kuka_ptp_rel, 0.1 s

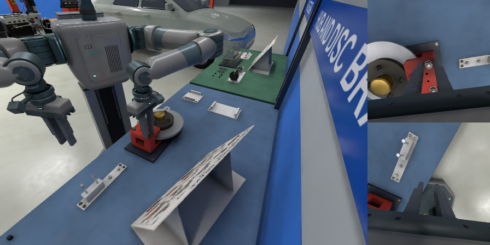R joints 100 60 -93 138 -83 90 125, 419 -271 179, 0 0 -100, -73 -68 0, 28. L joints 96 17 -98 111 -87 82 -65, 503 -1 129, 0 0 -100, 37 -93 0, 26. Torso joints 680. Base. Camera 1006 -225 607, -60 50 -62, 62 78 2

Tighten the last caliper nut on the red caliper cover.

R: PTP_REL {A1 0.10, A2 0.00, A3 0.07, A4 -0.02, A5 0.15, A6 0.07, A7 -0.02}
L: PTP_REL {A1 0.45, A2 -0.08, A3 -0.42, A4 -0.08, A5 0.36, A6 -0.40, A7 11.37}
SET_torso({t1 -0.9})
